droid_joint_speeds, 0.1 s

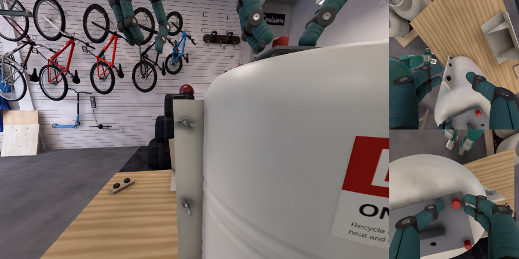R joints 137 31 -86 84 -53 86 138, 383 89 1142, -2 4 -100, -53 85 4, 34, tips 0 -26 146, 12 25 146, -12 25 147. L joints 119 97 -68 112 122 -110 -122, 347 328 1189, 2 -1 -100, 99 16 1, 42, tips 0 30 145, 12 -29 146, -12 -29 147. Torso joints 462. Base. Head 40 12. Camera 178 60 1063, 75 63 -21, 64 -77 0

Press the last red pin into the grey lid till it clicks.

[0.05, 0.02, 0.05, -0.11, 0.05, 0.13, -0.10, 0.50, 0.000, 0.000, 0.000, 0.000, 0.000, 0.000, 0.000, 0.009, 0.000, -0.28, 0.32, -0.10, -0.09, -0.01, 0.19, 0.00, 0.67, 0.000, 0.000, 0.000, 0.000, 0.000, 0.000, 0.000, 0.000, 0.000, 0.000, 0.000, 0.000, 0.00, 0.00, 0.00]
